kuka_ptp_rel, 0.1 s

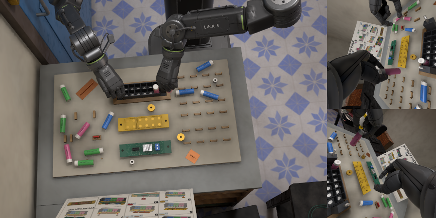R joints 9 48 0 121 59 -73 -11, 484 -278 177, 18 1 -98, 80 58 15, 11, tips 13 22 105, 12 56 105, 6 37 62, -8 34 56, -18 33 50. L joints 95 4 -105 102 48 -73 65, 481 -110 184, 21 24 -95, -78 62 -2, 5, tips 12 -27 104, 13 -52 105, 5 -38 53, -8 -35 48, -18 -35 43. Torso joints 810. Base. Camera 960 -101 1364, -32 -3 -95, 7 100 -6

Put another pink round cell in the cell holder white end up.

R: PTP_REL {A1 0.08, A2 -0.01, A3 -0.05, A4 -0.01, A5 -0.02, A6 -0.04, A7 0.03}
R: GRIP(11.4)
L: PTP_REL {A1 -0.71, A2 -2.84, A3 -0.30, A4 0.53, A5 -2.12, A6 -2.38, A7 -1.00}
L: GRIP(0.0)
